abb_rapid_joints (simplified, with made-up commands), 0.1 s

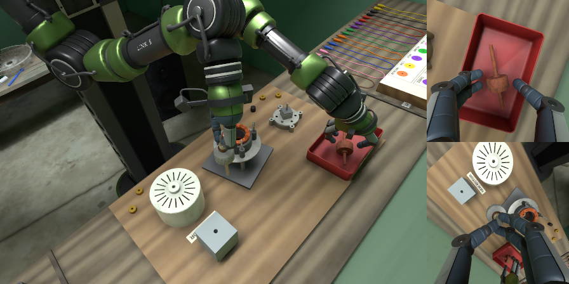R joints -27 23 92 -31 -98 -131, 568 -24 253, -12 0 -99, -85 52 10, 0, tips 0 -5 144, 12 9 147, -12 0 144. L joints -1 39 32 -41 -40 -147, 705 302 67, -9 33 -94, 97 25 0, 52, tips 0 35 145, 12 -34 147, -12 -34 147. Torso joints 759. Base. Camera 841 -254 658, -53 39 -75, 69 72 -11
T_ROB_R: MoveAbsJ [-27.4,23.3,92.1,-30.8,-97.6,-131.5], v10, fine, tool0;
T_ROB_R: g_MoveTo 0.0;
T_ROB_R: Set_thumb [0.0,-5.2,143.7];
T_ROB_R: Set_index [11.5,9.4,146.9];
T_ROB_R: Set_middle [-11.5,0.2,143.5];
T_ROB_L: MoveAbsJ [-1.2,38.5,31.6,-41.1,-40.5,-146.7], v10, fine, tool0;
T_ROB_L: g_MoveTo 51.6;
T_ROB_L: Set_thumb [0.0,35.0,145.5];
T_ROB_L: Set_index [11.5,-33.8,146.5];
T_ROB_L: Set_middle [-11.5,-33.7,146.5];
Set_torso [758.7];
Set_base [0.0,0.0,0.0];

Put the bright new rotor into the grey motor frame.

T_ROB_R: MoveAbsJ [-34.1,24.2,94.5,-30.7,-102.3,-132.0], v300, fine, tool0;
T_ROB_R: Set_thumb [0.0,12.0,134.5];
T_ROB_R: Set_index [11.5,-12.5,135.9];
T_ROB_R: Set_middle [-11.5,-9.2,138.4];
T_ROB_L: MoveAbsJ [-1.2,33.7,46.2,-34.9,-48.1,-155.4], v600, fine, tool0;
T_ROB_L: g_MoveTo 53.1;
T_ROB_L: Set_thumb [0.0,35.7,145.5];
T_ROB_L: Set_index [11.5,-34.4,146.5];
T_ROB_L: Set_middle [-11.5,-34.6,146.5];
Set_base [0.1,-0.1,0.0];
